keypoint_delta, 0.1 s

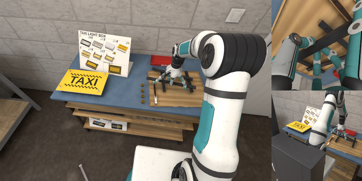R 235 677 578, 0 100 1, 26 -1 97, 19, tips 0 -18 146, 100 -33 140, 9 15 146, -10 15 146, -99 -32 140. Base. Head 8 53. Camera 796, 0 80 60, 100 0 0

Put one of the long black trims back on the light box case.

R482500462503499512494499484t500516491i500500500m494487493r505487493l506502503 B500500500 E500500
